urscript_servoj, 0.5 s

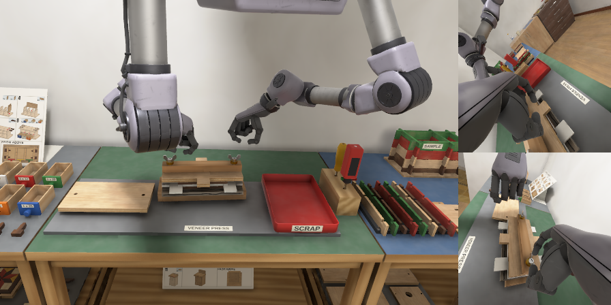R joints -36 10 116 -143 54 140, 220 -117 1050, -10 10 -99, 82 57 -3, 9, tips 16 29 108, 22 63 110, 5 43 74, -11 40 66, -27 38 60. L joints -16 3 103 -141 101 58, 235 91 1050, 10 -9 -99, 54 84 -2, 9, tips 16 -29 108, 22 -63 109, 5 -43 74, -11 -40 66, -27 -38 60. Torso joints 770. Base. Camera -560 393 1467, 78 -45 -44, -48 -87 5
servoj([-0.6338, 0.1726, 2.0219, -2.4976, 0.9409, 2.4504]) # right
rq_move(231) # right
set_thumb([0.016, 0.029, 0.108]) # right
set_index([0.022, 0.063, 0.110]) # right
set_middle([0.005, 0.043, 0.074]) # right
set_ring([-0.011, 0.040, 0.066]) # right
set_little([-0.027, 0.038, 0.060]) # right
servoj([-0.2746, 0.0537, 1.7915, -2.4530, 1.7652, 1.0180]) # left
rq_move(230) # left
set_thumb([0.016, -0.029, 0.108]) # left
set_index([0.022, -0.063, 0.109]) # left
set_middle([0.005, -0.043, 0.074]) # left
set_ring([-0.011, -0.040, 0.066]) # left
set_little([-0.027, -0.038, 0.060]) # left
set_torso([0.770])
set_base([0.000, 0.000, 0.0000])

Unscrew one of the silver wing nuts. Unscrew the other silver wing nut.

servoj([-0.6344, 0.1718, 2.0231, -2.5008, 0.9412, 2.4506]) # right
set_thumb([0.015, 0.029, 0.109]) # right
set_little([-0.027, 0.037, 0.060]) # right
servoj([-0.2754, 0.0546, 1.7914, -2.4501, 1.7640, 1.0178]) # left
set_thumb([0.015, -0.029, 0.108]) # left
set_index([0.022, -0.064, 0.109]) # left
set_base([0.057, 0.053, -0.2146])
